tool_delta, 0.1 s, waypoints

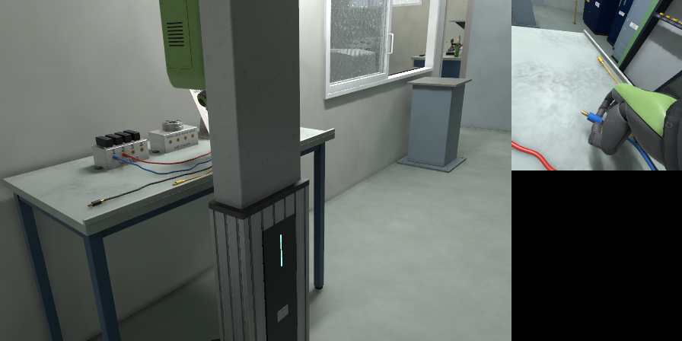R -123 448 1690, -17 96 22, 99 17 0, 3, tips 18 34 106, 18 59 108, 7 45 63, -11 43 56. Base. Camera 1343, -1 32 95, 100 4 0

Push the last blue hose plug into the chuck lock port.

R499483502506493483497t500502499i501495497m500499500r500500500 B500500500
